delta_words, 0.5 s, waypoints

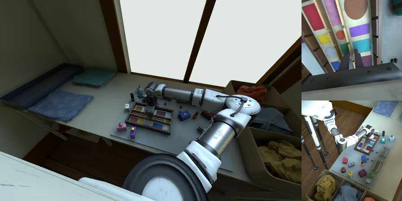R 4 579 403, -1 100 -1, 28 1 96, 16. Base. Camera 621, 0 74 68, 100 0 0

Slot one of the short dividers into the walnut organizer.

R right 3 up 29 away 6
